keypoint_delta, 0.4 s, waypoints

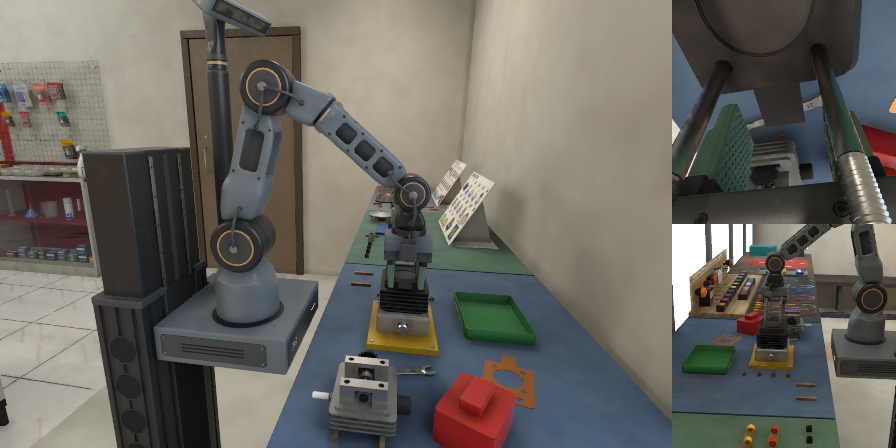R 150 305 721, 0 100 0, 99 0 -16, 50. Base. Camera 456, 0 25 97, 100 -1 0

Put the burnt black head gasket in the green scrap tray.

R500508500508500499492500501
